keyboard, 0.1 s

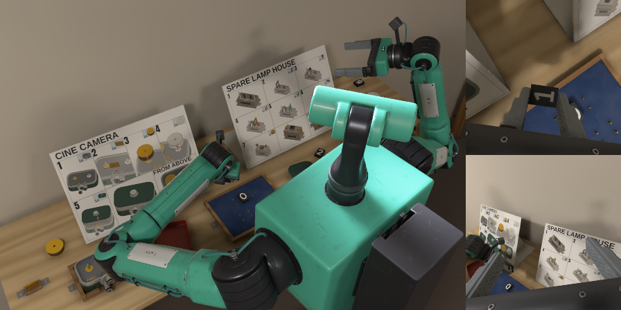R 291 841 1154, -90 29 33, 34 -4 94, 110. L -47 1214 1053, 8 90 43, 98 1 -21, 36. Base. Camera 1298, -1 73 69, 100 2 0

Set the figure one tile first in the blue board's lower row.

L> d2 s12 e4 x8
